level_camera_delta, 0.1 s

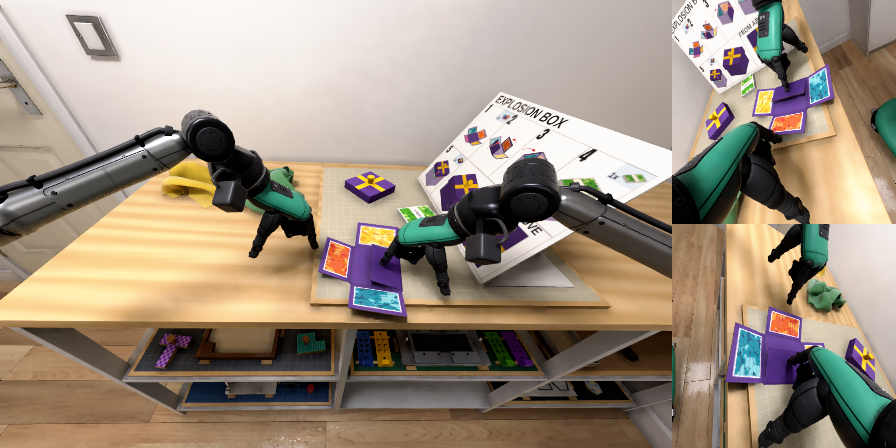R 154 333 256, 11 99 -8, -78 14 62, 72, tips 15 -12 123, 15 107 123, 6 44 74, -10 40 67, -21 39 60. L -79 308 291, -15 99 -5, -92 -15 -37, 70, tips 15 12 123, 16 -102 125, 6 -44 74, -10 -40 66, -21 -39 60. Base. Camera 376, 3 65 76, 100 -4 0

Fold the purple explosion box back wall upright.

R501504500499500499501t500500500i500501500m500500500r500500500l500500500 L493522502499500500499t500500500i500497499m500500500r500500500l500500500
